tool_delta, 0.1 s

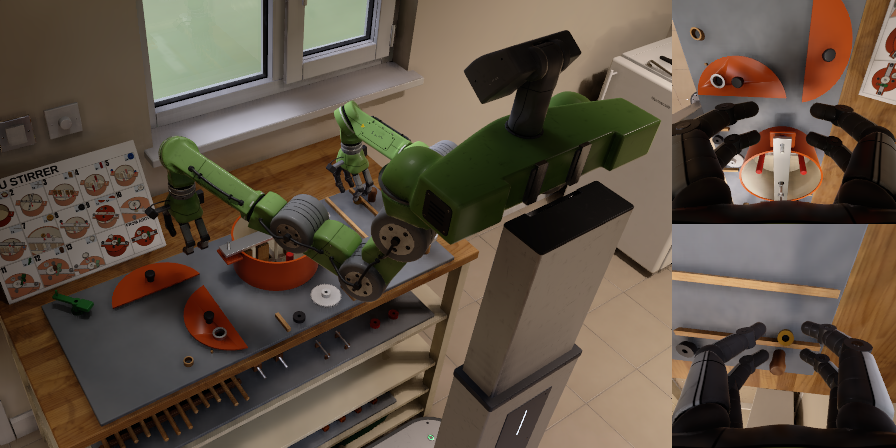R 140 1294 1649, 12 99 2, -66 7 75, 38, tips 18 -27 147, 18 27 146, -18 27 147, -18 -27 147. L -277 1165 1256, 0 100 0, -57 0 82, 51, tips 18 34 133, 18 -34 133, -18 -35 134, -18 34 133. Base. Camera 1367, 4 65 76, 100 -7 0

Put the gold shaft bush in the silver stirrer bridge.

R499500503500501499499i500500500m500500500r500500500 L500500500500500500501t500500501i500499500m500499500 B500500500
